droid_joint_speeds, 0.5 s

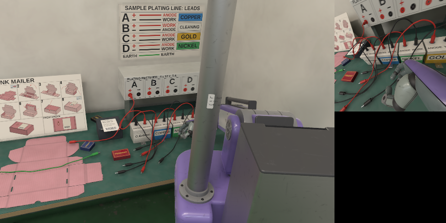R joints -1 67 39 51 -62 -14, 545 185 87, -42 66 -62, 90 27 -33, 5, tips 17 31 104, 18 65 105, 6 36 86, -8 31 78, -18 32 70. Torso joints 689. Base. Camera -589 265 819, 88 -1 -47, 2 -100 5

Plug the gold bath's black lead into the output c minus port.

[-0.26, 0.05, -0.028, -0.22, 0.08, -0.95, 0.94, 0.000, 0.000, 0.000, 0.000, 0.000, 0.000, 0.000, 0.000, 0.000, 0.000, 0.000, 0.000, 0.000, 0.000, 0.000, 0.000, 0.000, 0.000, 0.000]
